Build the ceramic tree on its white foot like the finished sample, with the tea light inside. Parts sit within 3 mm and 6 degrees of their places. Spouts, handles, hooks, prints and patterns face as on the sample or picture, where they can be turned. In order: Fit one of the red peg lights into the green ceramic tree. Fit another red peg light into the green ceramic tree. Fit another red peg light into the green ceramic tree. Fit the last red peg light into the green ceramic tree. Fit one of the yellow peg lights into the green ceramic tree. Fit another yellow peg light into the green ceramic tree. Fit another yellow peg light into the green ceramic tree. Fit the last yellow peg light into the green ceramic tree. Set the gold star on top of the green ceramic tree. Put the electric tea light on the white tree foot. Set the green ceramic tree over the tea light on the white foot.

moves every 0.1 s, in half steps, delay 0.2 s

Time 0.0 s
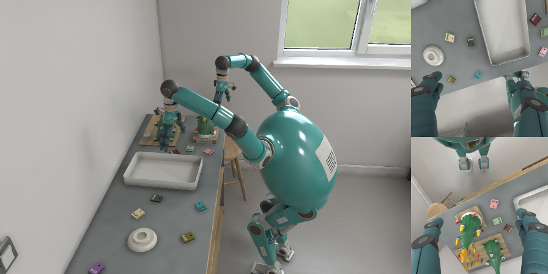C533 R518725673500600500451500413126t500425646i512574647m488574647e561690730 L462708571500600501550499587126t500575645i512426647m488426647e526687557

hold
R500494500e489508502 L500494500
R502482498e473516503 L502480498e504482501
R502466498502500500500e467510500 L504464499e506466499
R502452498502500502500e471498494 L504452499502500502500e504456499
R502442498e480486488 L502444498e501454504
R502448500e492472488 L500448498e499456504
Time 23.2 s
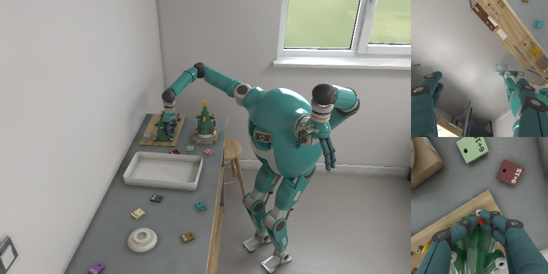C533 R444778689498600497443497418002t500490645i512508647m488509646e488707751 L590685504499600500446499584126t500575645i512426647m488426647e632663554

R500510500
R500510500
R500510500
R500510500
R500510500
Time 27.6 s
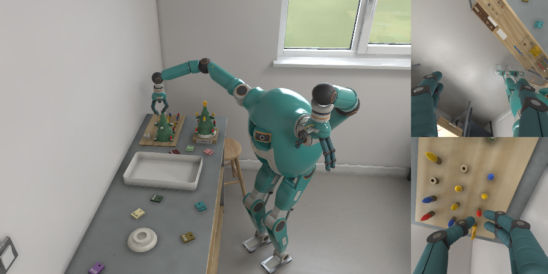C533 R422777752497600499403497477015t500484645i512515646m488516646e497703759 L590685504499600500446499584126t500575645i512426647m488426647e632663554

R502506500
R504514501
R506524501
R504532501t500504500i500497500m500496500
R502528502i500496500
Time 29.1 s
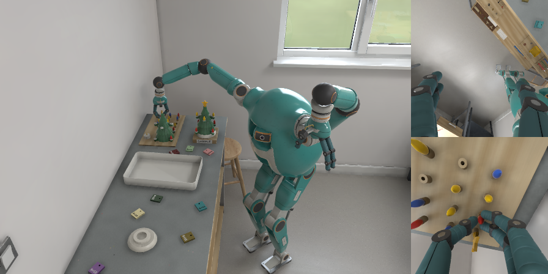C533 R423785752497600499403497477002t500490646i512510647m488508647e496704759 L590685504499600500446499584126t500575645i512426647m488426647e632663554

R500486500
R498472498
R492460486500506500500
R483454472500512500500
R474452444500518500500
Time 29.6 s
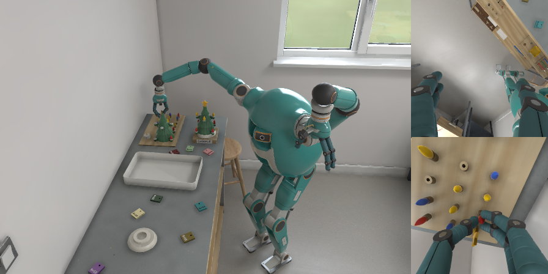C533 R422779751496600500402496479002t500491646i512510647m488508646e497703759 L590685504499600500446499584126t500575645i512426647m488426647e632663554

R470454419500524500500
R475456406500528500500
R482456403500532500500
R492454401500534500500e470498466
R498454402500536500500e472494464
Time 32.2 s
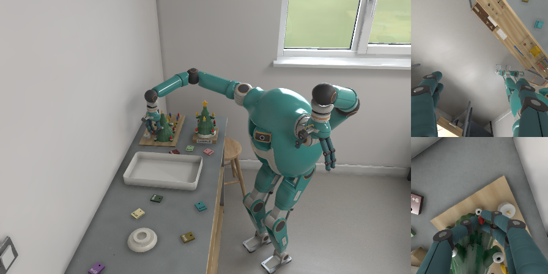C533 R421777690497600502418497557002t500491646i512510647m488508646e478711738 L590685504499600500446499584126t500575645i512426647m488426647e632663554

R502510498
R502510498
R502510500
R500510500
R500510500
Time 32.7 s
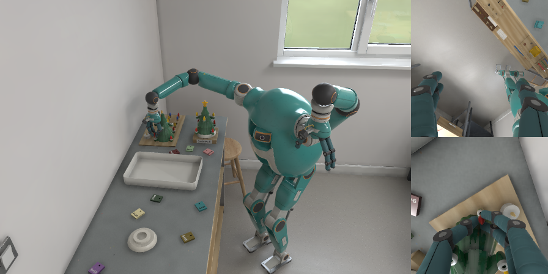C533 R421779690497600502418497557002t500491646i512510647m488508646e478711739 L590685504499600500446499584126t500575645i512426647m488426647e632663554

R500510500
R500510500
R500510500
R500508500
R500506500
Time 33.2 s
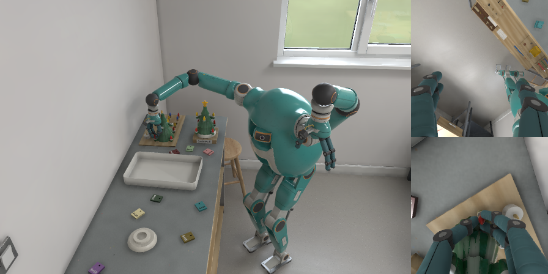C533 R421782690497600502418497557002t500491646i512510647m488508646e478712739 L590685504499600500446499584126t500575645i512426647m488426647e632663554

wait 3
Rt500502499i500498499m500499500
Rt500501500i500499500m500499500
Rt500498500i500502500m500502500
Rt500497500i500503500m500503500
Rt500496500i500504500m500505500
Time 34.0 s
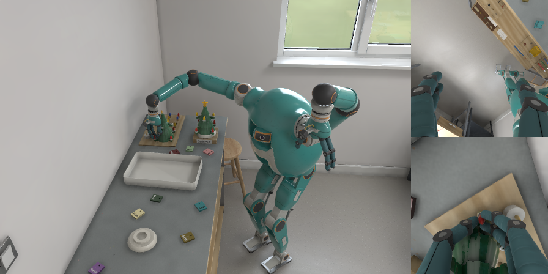C533 R421783690497600502418497557002t500490646i512511647m488508647e478713738 L590685504499600500446499584126t500575645i512426647m488426647e632663554

Rt500494500i500506500m500506500
Ri500504500
Ri500501500
hold
hold
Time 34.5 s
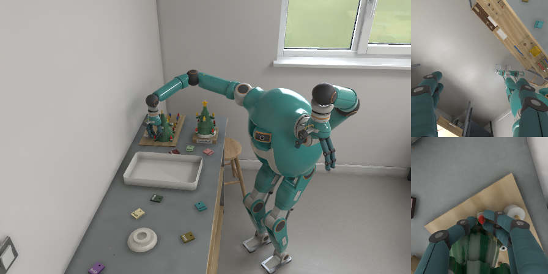C533 R421783690497600502418497557015t500483646i512516647m488515647e478713738 L590685504499600500446499584126t500575645i512426647m488426647e632663554

R500494500
R500482500
R500464500500502500500
R500448500500504500500
R497430504500506500500
R495412507500508500500
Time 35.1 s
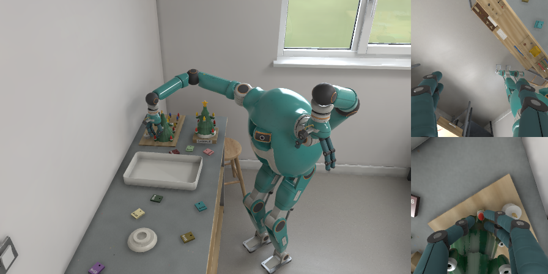C533 R421779690497600502418497557015t500483646i512516647m488515647e478711739 L590685504499600500446499584126t500575645i512426647m488426647e632663554

R491410517500510500500
R486420530500512500500
R489444549500512500500
R494472566500512500500
R506498578500514500500
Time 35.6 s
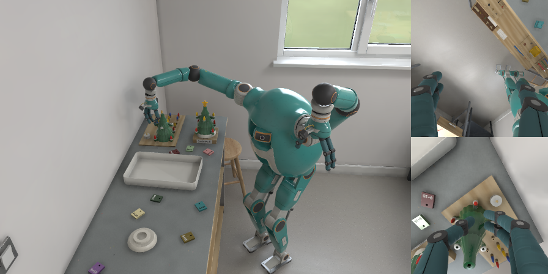C533 R419755695497600502424496565015t500483646i512516647m488515647e480705740 L590685504499600500446499584126t500575645i512426647m488426647e632663554

R520518589500516500500
R534526592502518500500
R544530590500518500500
R551530585500518500500
R554528581500518500500
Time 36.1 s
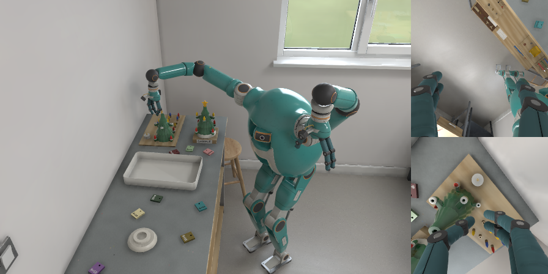C533 R423757718497600503434496575015t500483646i512516647m488515647e493702755 L590685504499600500446499584126t500575645i512426647m488426647e632663554

R558528580500518498500
R560528580500516498500e568480539
R560528580500516500500e569482535
R559528578500516500500e567482531
R553534575500514500500
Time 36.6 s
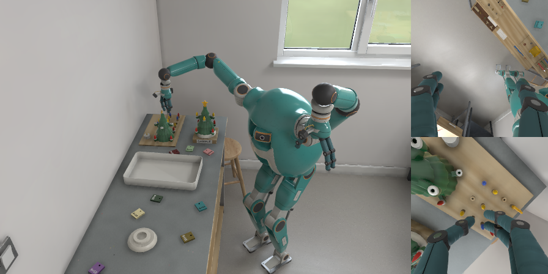C533 R439765741498600503448496585015t500483646i512516647m488515647e512696767 L590685504499600501446499584126t500575645i512426647m488426647e631663554

R542542567500510500500
R528542548500508498500
R512532525
R504520511500502500500
R502510502
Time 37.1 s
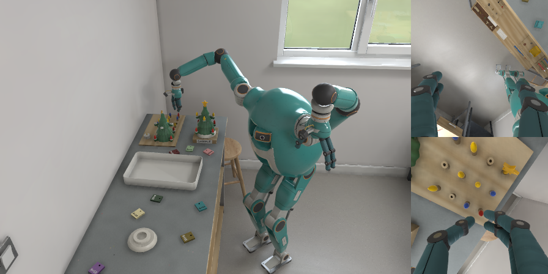C533 R450775758499600503457496590015t500483646i512516647m488515647e521693770 L590685504499600500446499584126t500575645i512426647m488426647e632663554

R500502500
hold
hold
R501506496
R501514494
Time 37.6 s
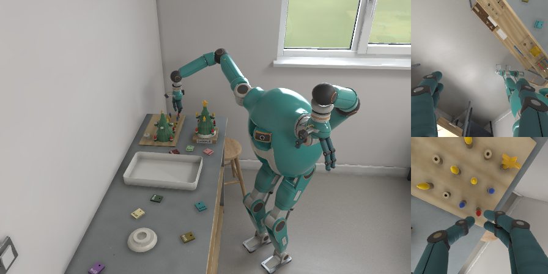C533 R450777759498600503457496590015t500483646i512516647m488515647e521693770 L590685504499600500446499584126t500575645i512426647m488426647e632663554

R501524494
R501532496t500505500i500496500m500496500
R500528498t500506500i500495500m500495500
R500518500t500506500i500495500m500495500
R500508500t500506500i500495500m500495500
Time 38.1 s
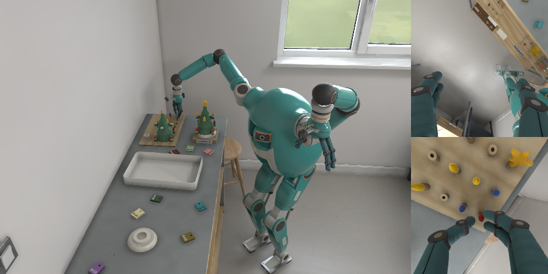C533 R451783758498600503457496590010t500486646i512513647m488513647e518694769 L590685504499600500446499584126t500575645i512426647m488426647e632663554

Rt500506500i500495500m500495500
Rt500501500i500497500m500499500
Rt500503498i500498499m500497499
Rm500498498
Rt500506498i500496499m500496499
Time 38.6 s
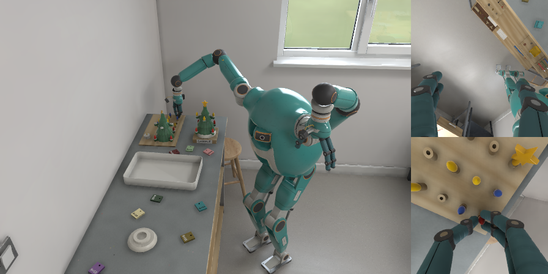C533 R451784758498600503457496590003t500490646i512509647m488510647e518694769 L590685504499600500446499584126t500575645i512426647m488426647e632663554

hold
hold
R500488500
R498476498500502500500
R492460490500510500500
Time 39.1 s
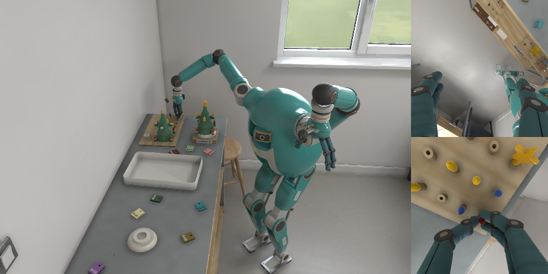C533 R451784758498600503457496590001t500491646i512509647m488510647e518694769 L590685504499600500446499584126t500575645i512426647m488426647e632663554

R481450482500520500500
R471454470500528500500
R465466459500534500500
R466482453500534500500
R468494451500534500500
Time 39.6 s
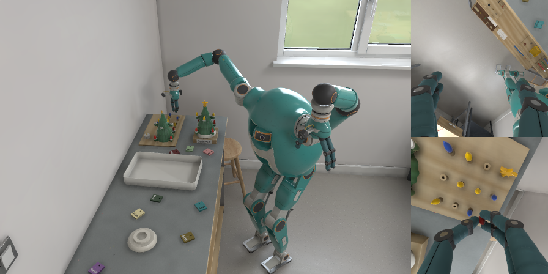C533 R446773752499600503473496596001t500491646i512509647m488510647e517693769 L590685504499600500446499584126t500575645i512426647m488426647e632663554

R470500452500534500500
R472504452500534500500
R472506452500534500500
R472506454500534500500
R472506454500534500500
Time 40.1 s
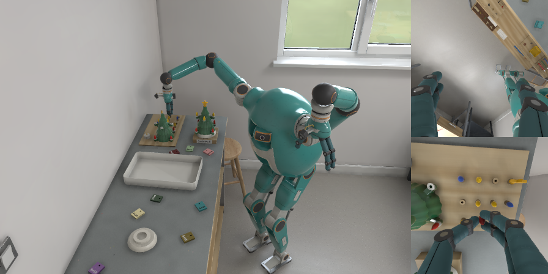C533 R437772738500600504509496600001t500491646i512509647m488510647e505698763 L590685504499600500446499584126t500575645i512426647m488426647e632663554

R472506452500534502500
R469504449500534502500
R467504449500534500500
R465504447500532500500
R463504448500530500500
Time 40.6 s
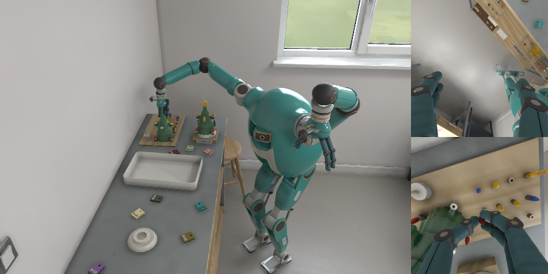C533 R429774724501600503540497591001t500491646i512509647m488510647e494703756 L590685504499600500446499584126t500575645i512426647m488426647e632663554

R471502460500522500500
R481500472500514500500
R490500486e490498486
hold
hold
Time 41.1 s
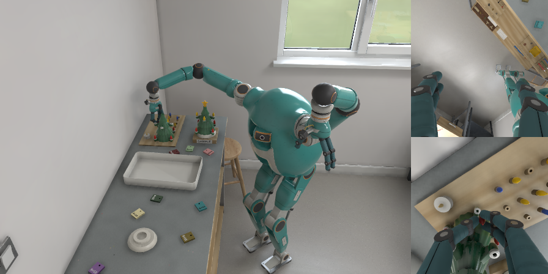C533 R422774715502600503556496583001t500491646i512509647m488510647e486707749 L590685504499600500446499584126t500575645i512426647m488426647e632663554

hold
hold
R500504500
R500508498
R498510498
R498510498
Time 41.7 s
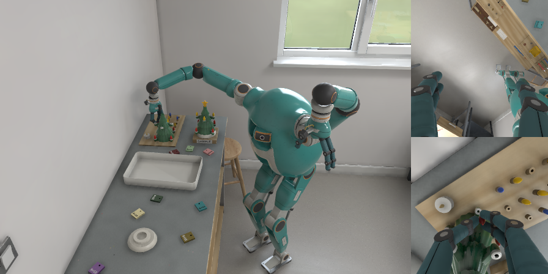C533 R422775715502600503556496583001t500491646i512509647m488510647e486706749 L590685504499600500446499584126t500575645i512426647m488426647e632663554

R498510498
R498510498
R498510500
R500510500
R500510500
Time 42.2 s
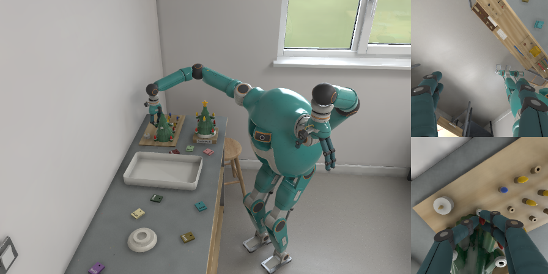C533 R422778714502600503556496583001t500491646i512509647m488510647e485707748 L590685504499600500446499584126t500575645i512426647m488426647e632663554

R500510498
R498510500
R500510500
R500510500
R500510500
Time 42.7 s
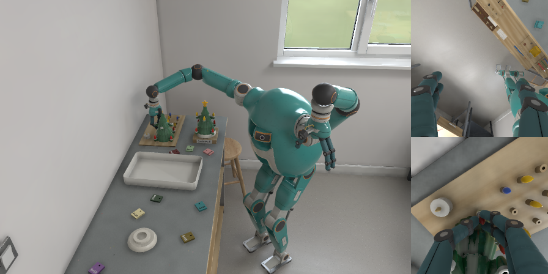C533 R422781714502600503556496583001t500491646i512509647m488510647e485708748 L590685504499600500446499584126t500575645i512426647m488426647e632663554

R500510500
R500508500
hold
hold
hold
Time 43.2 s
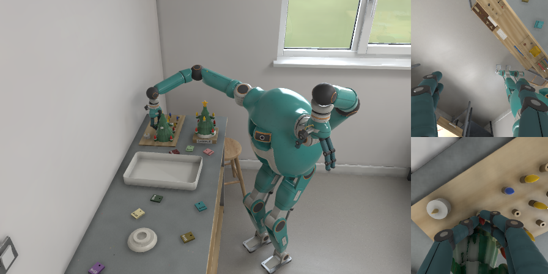C533 R422783714502600503556496583001t500491646i512509647m488509647e485709748 L590685504499600500446499584126t500575645i512426647m488426647e632663554

Rt500503498i500498498m500497498
Rt500499499i500501499m500501499
Rt500494499i500505499m500505499
R500500500t500493500i500507500m500506500
Rt500493500i500507500m500506500
Rt500496500i500504500m500503500
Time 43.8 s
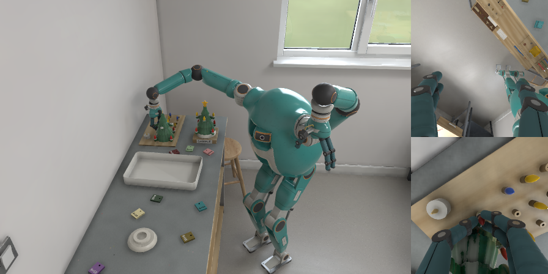C533 R422783714502600503556496583009t500487645i512512646m488513647e485709748 L590685504499600500446499584126t500575645i512426647m488426647e632663554

Rt500499500i500501500
hold
R500494500
R500486500
R502472500
R504460503500498500500
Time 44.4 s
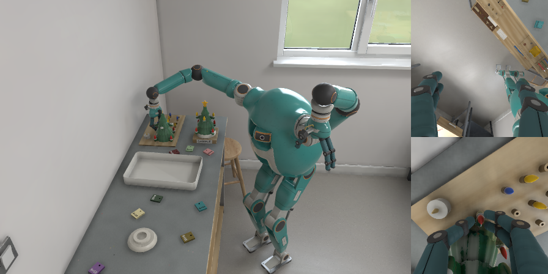C533 R422781714502600503556496583015t500483646i512516647m488516647e485709748 L590685504499600500446499584126t500575645i512426647m488426647e632663554

R510456514500496500500
R518458532500494500500
R534470549500490500500
R549486562500486500500
R560500560500484500500
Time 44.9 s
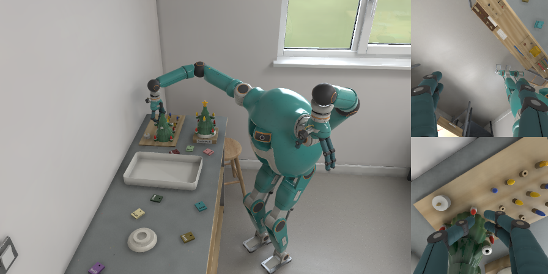C533 R426771720502600503552497586015t500483646i512516647m488516647e491704754 L590685504499600500446499584126t500575645i512426647m488426647e632663554

R563510544500484500500
R565518522500486500500
R563522500500490500500
R550524491500492498500
R530522493
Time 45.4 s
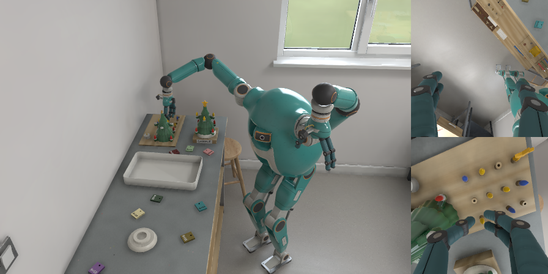C533 R443774729500600503540497592015t500484646i512516647m488516647e506697764 L590685504499600500446499584126t500575645i512426647m488426647e632663554

R513514496498498500500
R504506499
R500502500500500500500
hold
hold
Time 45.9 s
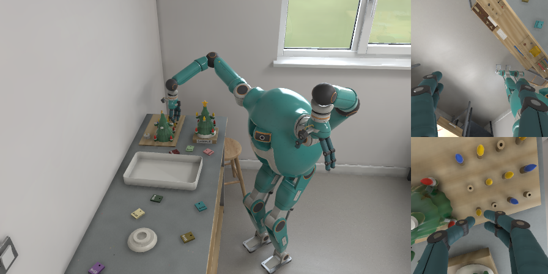C533 R447777729501600503538497593015t500484646i512516647m488516647e508696765 L590685504499600500446499584126t500575645i512426647m488426647e632663554

hold
R498506498
R497514495
R495524495500500498500
R496532497t500505500i500496500m500496500
R498528498i500495500m500495500
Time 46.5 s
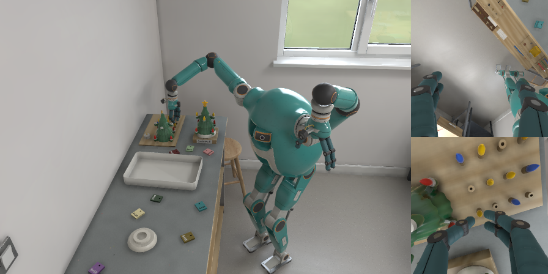C533 R447779728501600503538497593015t500484646i512516647m488516647e506697764 L590685504499600500446499584126t500575645i512426647m488426647e632663554

R500518500t500505500i500495500m500495500
R500508500t500505500i500495500m500495500
Rt500505500i500495500m500495500
Rt500505500i500495500m500495500
R500500500t500502499i500498499m500498499
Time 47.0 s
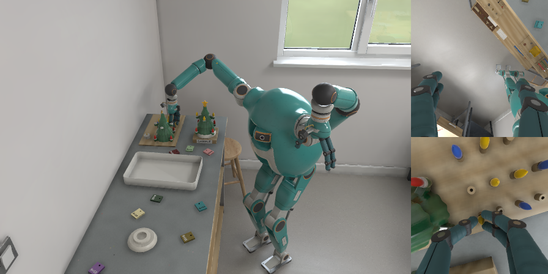C533 R446785728502600503538496593005t500489646i512511647m488511647e504698763 L590685504499600500446499584126t500575645i512426647m488426647e632663554

Rt500503498
hold
hold
Rt500502499
R500498500
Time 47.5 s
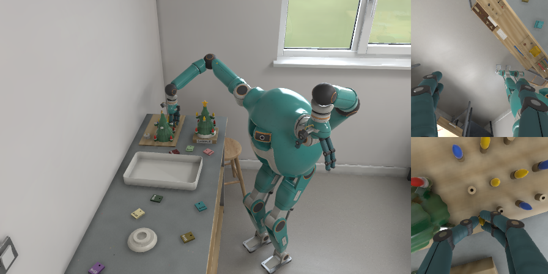C533 R446785728502600503538496593001t500491645i512509647m488510647e504698763 L590685504499600500446499584126t500575645i512426647m488426647e632663554

R500490500
R500478498
R500460490500498500500
R502444478500496500500
R502436458500492500500
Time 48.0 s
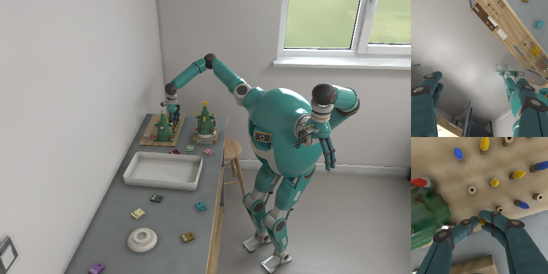C533 R446781727502600503537496593002t500491645i512509647m488510647e505697763 L590685504499600500446499584126t500575645i512426647m488426647e632663554

R503434442500490500500
R501436431500488500500
R499440429500488500500
R496446432500490498500
R495456442500492498500
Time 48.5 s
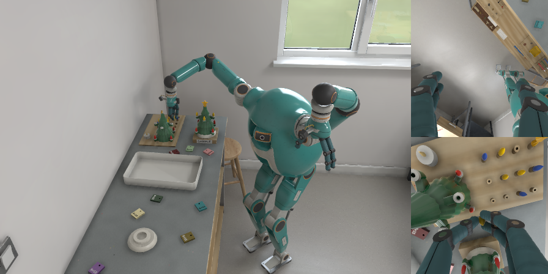C533 R447764713501600503529497596002t500491645i512509647m488510647e501698761 L590685504499600500446499584126t500575645i512426647m488426647e632663554

R494472458
R492484476500498500500
R496492489
hold
hold
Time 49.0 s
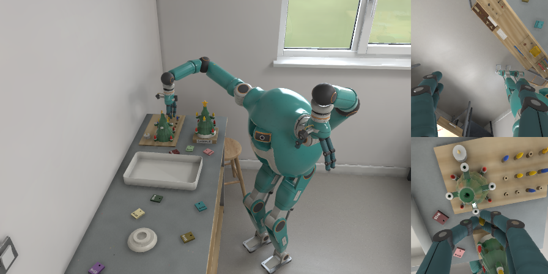C533 R445755701501600504524496597002t500491645i512509646m488510647e494700755 L590685504499600500446499584126t500575645i512426647m488426647e632663554

hold
R500502500
R498506498
R498508498
R499510496
R499510496
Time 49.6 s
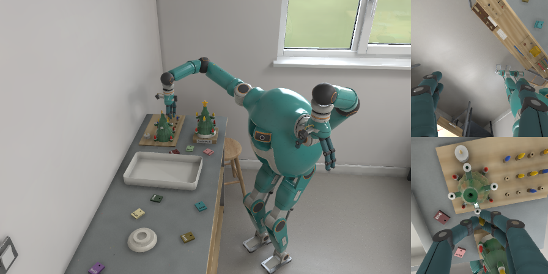C533 R445756701501600504524496597002t500491645i512509646m488510647e494701755 L590685504499600500446499584126t500575645i512426647m488426647e632663554

R499510496
R499510496
R499510496
R499510496
R500512498
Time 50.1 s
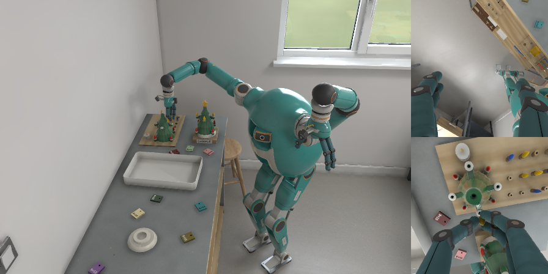C533 R445758699501600504524496597002t500491645i512509646m488510647e493701755 L590685504499600500446499584126t500575645i512426647m488426647e632663554

R500512498
R500510500
R500510500
R500510500
R500510500
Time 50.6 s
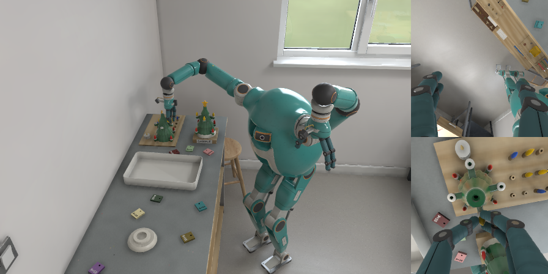C533 R445761699501600504524496597002t500491645i512509646m488510647e492702754 L590685504499600500446499584126t500575645i512426647m488426647e632663554

R500510500
R500508500
hold
hold
hold
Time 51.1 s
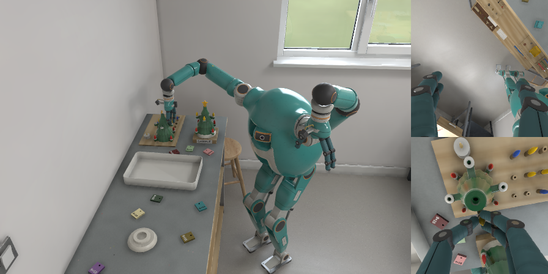C533 R445763699501600504524496597002t500491645i512509646m488510647e492702754 L590685504499600500446499584126t500575645i512426647m488426647e632663554

Rt500500499i500501499m500500499
Rt500496500i500504500m500503500
Rt500493500i500506500m500505500
Rt500493500i500506500m500505500
Ri500504500
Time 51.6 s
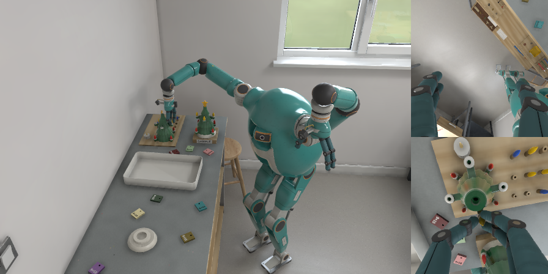C533 R445764699501600504524496597005t500489645i512511646m488511646e492702754 L590685504499600500446499584126t500575645i512426647m488426647e632663554

Rt500498500
hold
R500498500
R500488500
R500478500
R501466504
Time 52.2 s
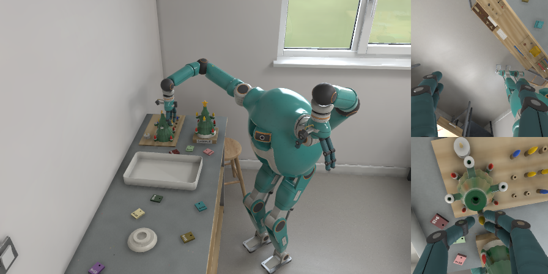C533 R445762699501600504524496597015t500483645i512516646m488516646e492702754 L590685504499600500446499584126t500575645i512426647m488426647e632663554

R502462509
R503470525500498500500
R504488545500496500500
R500512567500496500500
R495530580500494500500
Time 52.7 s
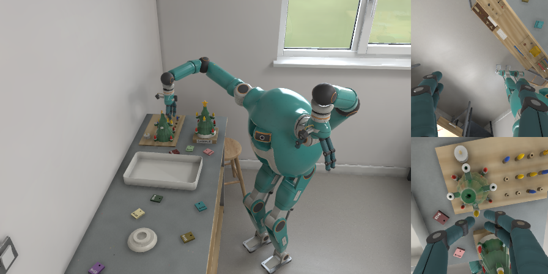C533 R445755705501600504523496597015t500483645i512516646m488516646e496700757 L590685504499600500446499584126t500575645i512426647m488426647e632663554

R486540585500494500500
R479548581500494500500
R472552576500494500500
R468554573500494502500
R467550565500494502500
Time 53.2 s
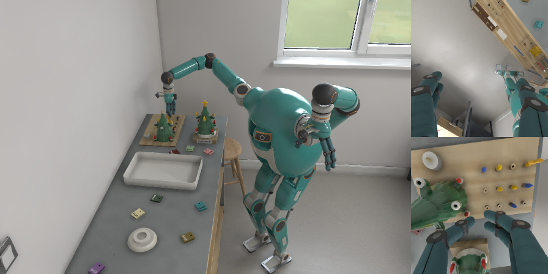C533 R442765724501600503518496598015t500483645i512516646m488516646e504697762 L590685504499600500446499584126t500575645i512426647m488426647e632663554

R472544554
R479532535500498500500
R488520520500498500500
R496510509
hold
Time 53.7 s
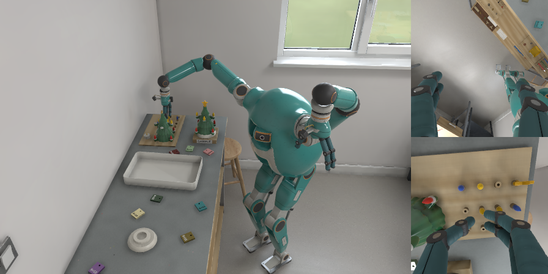C533 R434777739501600503514497599015t500483645i512516646m488516646e502699762 L590685504499600500446499584126t500575645i512426647m488426647e632663554

hold
hold
R500506498
R500514498502500500500
R500524498
R498530498t500504500i500497500m500496500
